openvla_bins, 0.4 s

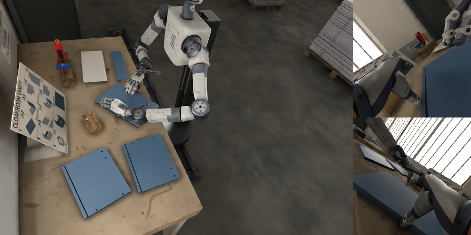R -266 -152 1362, -32 93 19, -15 15 -98, 96, tips 12 -19 120, 21 106 124, 4 106 125, -13 107 122, -28 104 102. L -380 -53 1257, -70 21 68, 57 74 36, 96, tips 13 14 122, 21 -106 124, 4 -106 125, -13 -107 122, -28 -104 102. Base. Camera 1888, 16 -63 -76

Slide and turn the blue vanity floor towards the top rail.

79 104 138 122 145 148 245 130 132 129 128 128 128 128 128 128 128 128 128 128 128 128 140 126 132 137 95 88 255 130 128 128 128 128 128 128 128 128 128 128 128 128 128 128 128 128 128
